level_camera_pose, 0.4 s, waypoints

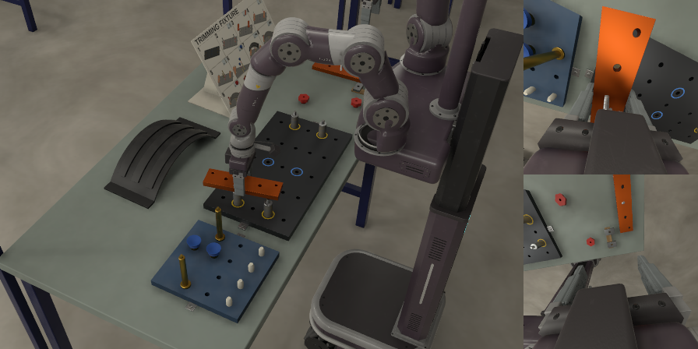R 362 1019 1817, 0 100 0, 45 -1 89, 94. L -53 1202 1214, -1 100 0, 26 0 96, 58. Base. Camera 1320, 0 69 72, 100 0 0
R590755704500600500545499589094 L487801554499600500526500596058 B500500500

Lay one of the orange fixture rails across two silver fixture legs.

L493802551500600500546500589046
